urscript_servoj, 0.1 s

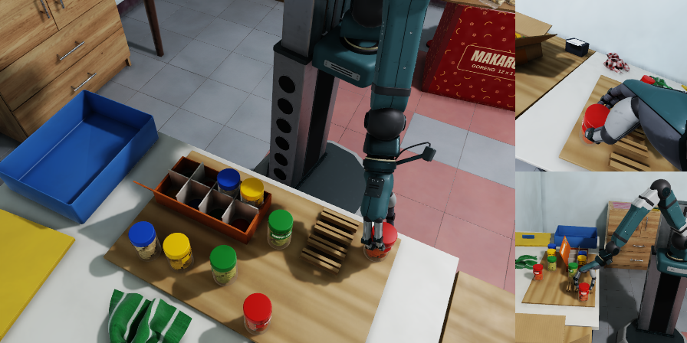R joints 59 30 118 -13 35, 383 -471 871, 40 0 -92, 7 -100 3, 47, tips 15 16 124, 21 78 125, 3 79 125. Torso joints 578. Base. Camera 429 -975 1632, -37 49 -79, 79 61 0
servoj([1.0258, 0.5299, 2.0650, -0.2333, 0.6068])
rq_move(130)
set_thumb([0.015, 0.016, 0.124])
set_index([0.021, 0.078, 0.125])
set_middle([0.003, 0.079, 0.125])
set_torso([0.578])
set_base([0.000, 0.000, 0.0000])

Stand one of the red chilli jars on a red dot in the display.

servoj([1.0281, 0.4927, 2.0685, -0.1996, 0.6054])
rq_move(170)
set_thumb([0.017, 0.035, 0.121])
set_index([0.020, 0.065, 0.123])
set_middle([0.004, 0.072, 0.124])
